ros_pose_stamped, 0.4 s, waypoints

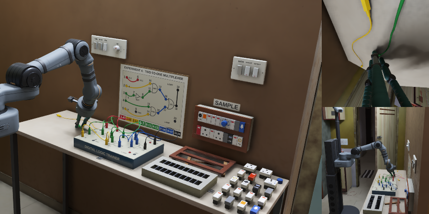R 685 112 22, 31 55 -78, -38 -68 -63, 25. Base. Camera -688 -1132 682, 84 46 -28, 49 -87 7
pose: {position: {x: 0.6845, y: 0.1125, z: 0.0217}, orientation: {x: -0.912, y: 0.237, z: -0.085, w: 0.323}}
gripper: {position: 0.0249}
base: {forward: 0.0000, left: 0.0000, turn_left: 0.000}

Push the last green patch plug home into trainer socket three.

pose: {position: {x: 0.6854, y: 0.1121, z: 0.0187}, orientation: {x: -0.912, y: 0.237, z: -0.085, w: 0.323}}
gripper: {position: 0.0007}
